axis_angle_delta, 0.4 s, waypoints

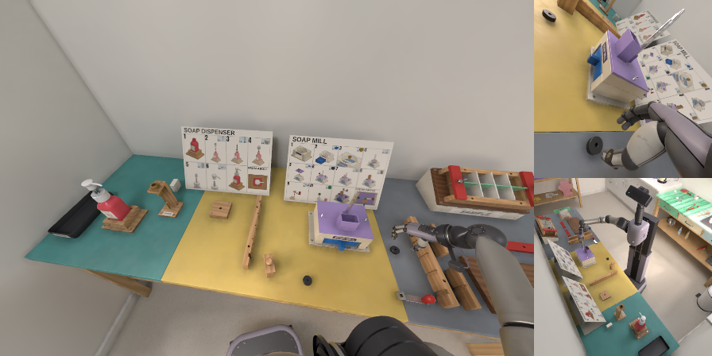R 300 -541 79, 1 -1 -100, 89 46 0, 42, tips 13 12 104, 20 67 106, 5 67 106, -8 34 56. Base. Head -12 46. Camera 128 -20 682, 68 -14 -72, -20 -98 0

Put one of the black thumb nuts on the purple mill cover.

position: -0.1 -0.5 -6.3; rotation: 0.20 0.35 -0.92 1.9; gripper: 4.3; thumb: 0.0 0.0 0.0; index: 0.0 0.0 0.0; middle: 0.0 0.0 -0.1; ring: 0.0 0.0 0.0
base: 0.0 0.0 0.0
